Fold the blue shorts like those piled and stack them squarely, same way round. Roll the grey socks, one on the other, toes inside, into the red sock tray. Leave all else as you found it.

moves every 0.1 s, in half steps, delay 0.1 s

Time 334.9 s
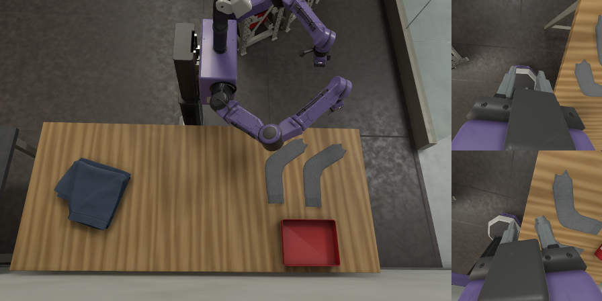C571 R638808409516598507540500408044e565775359 L630807463517598498489500401044e582765537

B541500500
B529500500
B515500500
B505500498
B502500490
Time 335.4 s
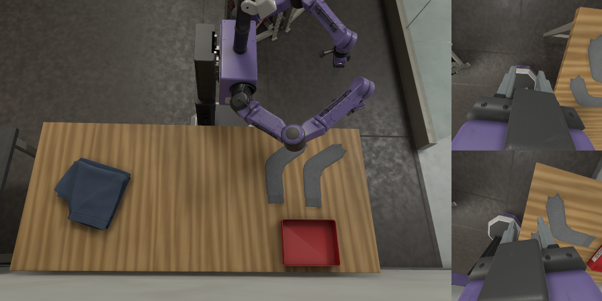C571 R654808409516599507540500409044e578775359 L646808463517599498489500401044e595765537

B504500479
R503502497500502500500 L501500496500502500500 B508500469
R505504495 B511500460
R503502497 L503502497 B513500452
B514499445
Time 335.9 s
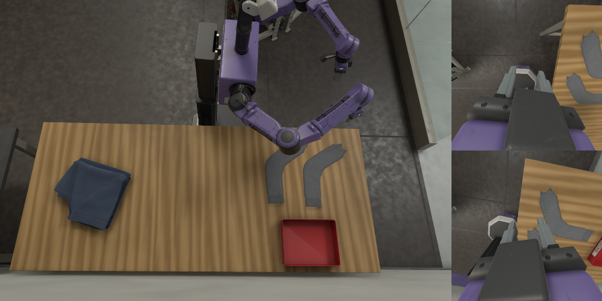C571 R651808395517598505530500405044e569775351 L648807450517598496479500402044e607765526

R496498499 B516499438
R497498497 L499500498 B518499432
B520499427
B522499422
L499500498 B522498419
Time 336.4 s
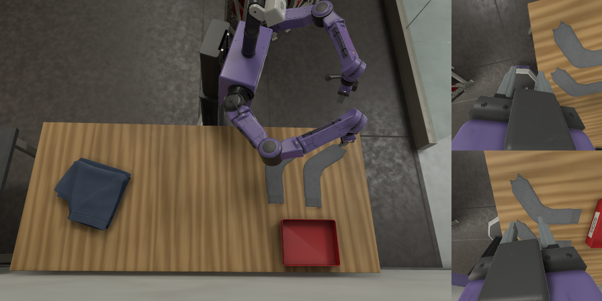C571 R638807362517598501506500400044e547775339 L649807416516598492456500410044e628765499

R498500500 B522498417
L496498499 B522498417
B523498419
B522498420
B521498423
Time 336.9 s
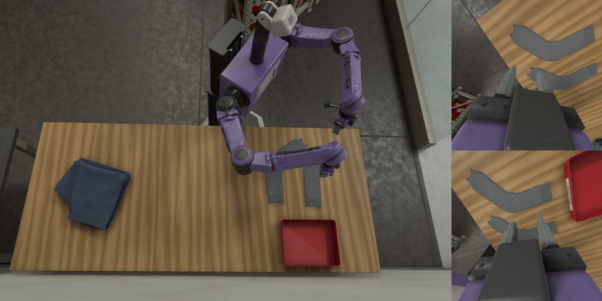C571 R611807328517598496476500403044e518775333 L638807376513598488431500428044e643765461

B520499427
B518499433
B516499439
B515499445
R501498502 L501498502 B513499454
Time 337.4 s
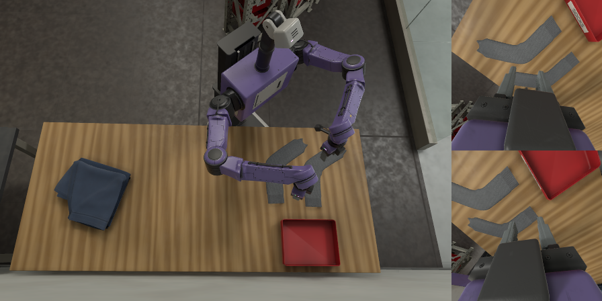C571 R583807306516598492453500412044e495775334 L620807346509598485415500447044e647765429

B510499463
B507499473
L503498505 B504500482
R503498503 B502500491
hold
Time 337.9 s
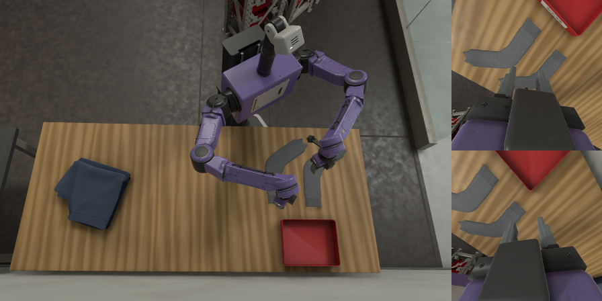C571 R569807299515598490443500417044e486775336 L611807335508598484410500457044e646765417

hold
hold
hold
R502508507500496502500 L500504518502498500500
R506518516501490502500 L499510539
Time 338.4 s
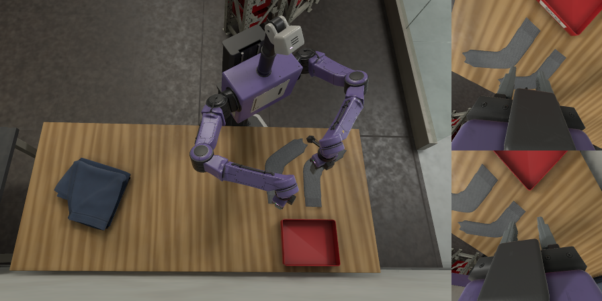C571 R569807299514598490444500417044e487775336 L611807335508598484410500457044e647765417

R509530523501486504500 L500516560503496503500
R512536528503484505500 L499522570503496503500e541496541
R511542530503480505500 L500526576505494503500e543500544
R511546530502478507500 L499532580505494503500e543504544
R511550532502476507500 L500538584507494504500e542504546
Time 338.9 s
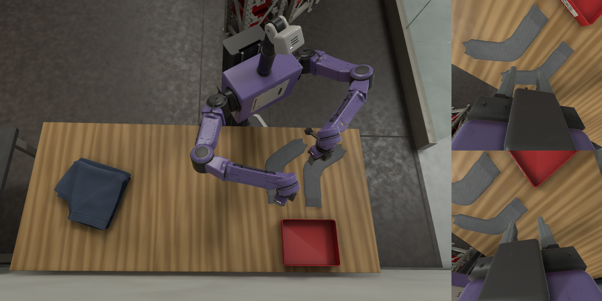C571 R571815304512599493454500411044e487777335 L611812349507599487411500454044e655764425

R513554532502476507500 L499544586507494504500e540506545
R513556532502474507500 L499552586509494504500e538510545
R511560530504474507500 L498556584509492504500e537514542
R510562527504474509500 L499560578509492504500e534518537
R508564525504474509500 L498562574509492504500e531518534
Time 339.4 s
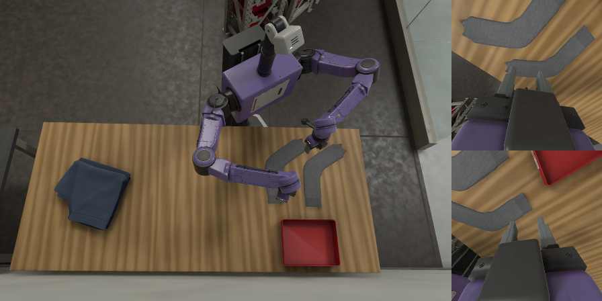C571 R574827311507600497471499404044e489781334 L610822366505600491413500450044e663766434

R509564521502474507500 L500566568507492504500e530524530
R508564518502474507500 L499566564507494504500e525526525
R506564516503476505500 L499568555507494504500e524530520
R505564514501478504500 L500568549507494504500e519530515
R503562511499482504500 L500570541505494503500e518532511
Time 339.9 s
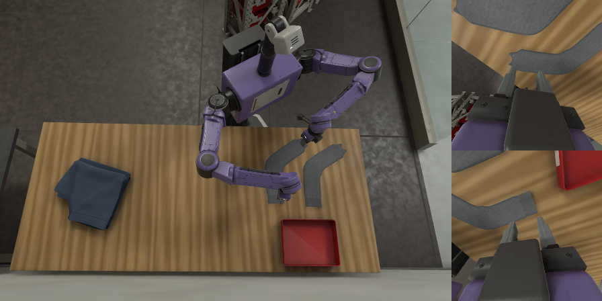C571 R575840314503600500488500401044e492787332 L610836378502600497416500446044e668772439

R504560509499484504500 L499572537505494503497e516532508
R502558507499486504500 L501570531e512534503
R503554505501486502500 L500568525503496503500e512534503
R501548504501488502500 L501562521502496500500e510532500
R501540502500490502500 L500556516502496500500
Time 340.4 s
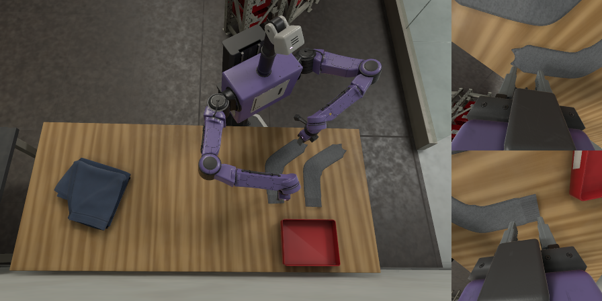C571 R576851316500600500499500400044e493792331 L611850384500600499418500443041e671778440

R500526502 L500538510
R500514502500496500500
hold
hold
hold
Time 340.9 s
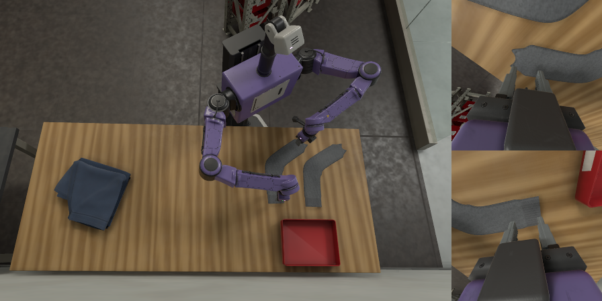C571 R576855316500600500502500400044e494793331 L610855386501600500419500442041e672781440

R500506500 L500506500
R498516500 L500516500
R498526500 L498526500
R498532500 L499530498
R498534501e496522499 L499534498
R497536503 L499536498
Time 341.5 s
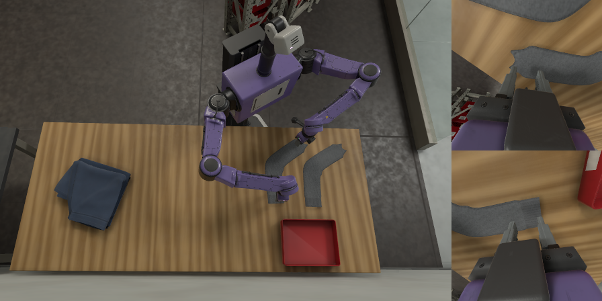C571 R576859316500600500502500400044e494796331 L610859385501600500419500442041e671783439

R495536503 L498538500e502526492
R496536501 L499536498
R498534501 L498532500
R498528501 L498526500
R498518501 L498518500
